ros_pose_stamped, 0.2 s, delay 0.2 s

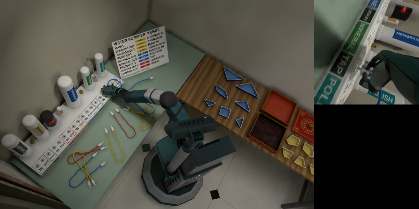R 639 369 76, 90 -8 -44, 9 100 1, 2, tips 18 33 107, 19 57 108, 6 45 63. Base. Camera -260 534 1580, 38 -26 -89, -37 -92 11
pose: {position: {x: 0.6387, y: 0.3690, z: 0.0761}, orientation: {x: 0.043, y: 0.847, z: -0.019, w: 0.530}}
gripper: {position: 0.0025}
thumb: {thumb_x: 0.0185, thumb_y: 0.0334, thumb_z: 0.1067}
index: {index_x: 0.0185, index_y: 0.0568, index_z: 0.1081}
middle: {middle_x: 0.0065, middle_y: 0.0449, middle_z: 0.0628}
base: {forward: 0.0000, left: 0.0000, turn_left: 0.000}

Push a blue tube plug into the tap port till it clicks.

pose: {position: {x: 0.6362, y: 0.3692, z: 0.0717}, orientation: {x: 0.054, y: 0.864, z: -0.020, w: 0.500}}
gripper: {position: 0.0000}
thumb: {thumb_x: 0.0207, thumb_y: 0.0503, thumb_z: 0.0978}
index: {index_x: 0.0223, index_y: 0.0404, index_z: 0.0958}
middle: {middle_x: 0.0065, middle_y: 0.0444, middle_z: 0.0635}
